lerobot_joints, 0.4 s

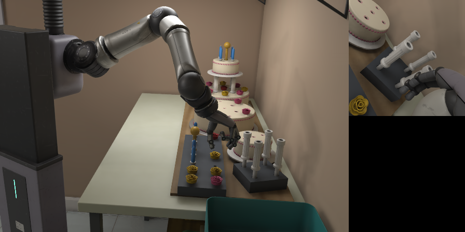R joints 147 50 -102 91 94 -64 -108, 62 -656 145, 0 1 -100, 68 -73 0, 36, tips 12 15 104, 19 64 105, 5 64 105, -8 34 55. Torso joints 773. Base. Camera -799 -1044 547, 80 51 -32, 54 -84 3
{"j1.pos": 147.2, "j2.pos": 50.2, "j3.pos": -102.3, "j4.pos": 91.1, "j5.pos": 93.7, "j6.pos": -63.6, "j7.pos": -108.1, "grip.pos": 45, "thumb_x.pos": 12.5, "thumb_y.pos": 14.6, "thumb_z.pos": 104.3, "index_x.pos": 19.5, "index_y.pos": 63.5, "index_z.pos": 104.9, "middle_x.pos": 4.9, "middle_y.pos": 63.8, "middle_z.pos": 104.9, "ring_x.pos": -8.1, "ring_y.pos": 33.9, "ring_z.pos": 55.0, "t1.pos": 773.3, "forward.pos": 0.0, "left.pos": 0.0, "turn_left.pos": 0.0}

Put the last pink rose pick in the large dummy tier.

{"j1.pos": 150.1, "j2.pos": 59.8, "j3.pos": -102.6, "j4.pos": 86.9, "j5.pos": 98.0, "j6.pos": -60.9, "j7.pos": -113.5, "grip.pos": 46, "thumb_x.pos": 12.3, "thumb_y.pos": 14.4, "thumb_z.pos": 104.3, "index_x.pos": 20.2, "index_y.pos": 63.2, "index_z.pos": 104.9, "middle_x.pos": 4.9, "middle_y.pos": 63.9, "middle_z.pos": 104.9, "ring_x.pos": -8.2, "ring_y.pos": 33.9, "ring_z.pos": 54.8, "t1.pos": 773.3, "forward.pos": 0.0, "left.pos": 0.1, "turn_left.pos": 0.0}
